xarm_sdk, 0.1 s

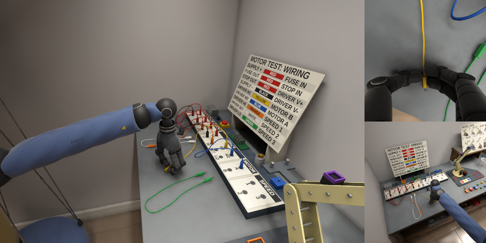R 726 -271 2, 1 -4 -100, 36 -93 4, 6, tips 0 -18 158, 15 6 160, -15 15 160. Base. Camera 543 -840 538, 34 81 -47, 92 -39 0
arm.set_servo_cartesian([725.6, -270.6, 2.3, 177.7, 0.3, 21.0])
arm.set_gripper_position(34)
arm.move_thumb(0.0, -17.8, 158.0)
arm.move_index(15.2, 6.4, 160.3)
arm.move_middle(-15.2, 15.1, 160.3)
base.move(0.0, 0.0, 0.0)

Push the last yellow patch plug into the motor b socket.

arm.set_servo_cartesian([725.1, -270.5, 0.9, 177.7, 0.5, 21.1])
arm.set_gripper_position(0)
arm.move_thumb(0.0, -14.3, 156.9)
arm.move_index(15.2, 4.9, 158.3)
arm.move_middle(-15.2, 12.4, 159.3)
